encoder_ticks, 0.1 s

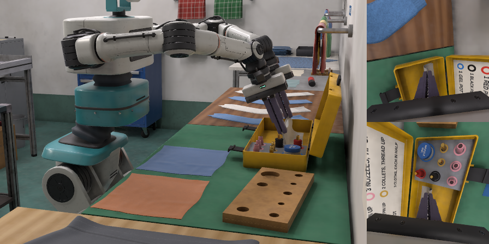R joints 98 10 -106 77 -99 66 -20, 603 -2 874, 39 7 -92, -92 -1 -39, 3. L joints 98 43 -104 92 -101 63 -38, 602 215 873, 39 -6 -92, 92 0 39, 3. Torso joints 303. Base. Camera 740 -1544 1265, -28 93 -23, 96 28 -1
3169,2163,847,2919,921,2796,1815,3,3161,2540,864,3100,900,2769,1619,3,303,0,0,2048

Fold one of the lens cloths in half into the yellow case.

3167,2176,830,2975,879,2780,1872,0,3150,2564,855,3149,855,2747,1661,0,303,0,0,2048
